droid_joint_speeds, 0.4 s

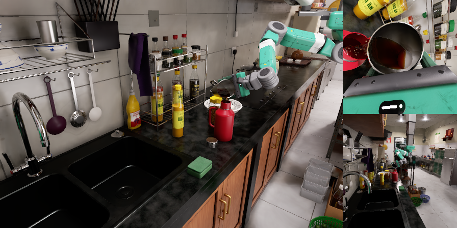R joints -15 106 -119 96 47 -95 -138, 495 399 1066, 91 -14 -40, 38 -18 91, 82. Torso joints 160. Base. Camera 201 1498 1416, 43 -81 -40, -88 -47 -1

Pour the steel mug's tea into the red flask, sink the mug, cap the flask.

[-0.05, 0.01, -0.04, -0.02, -0.01, -0.05, -0.05, 0.34, 0.000, 0.000, 0.000, 0.000]
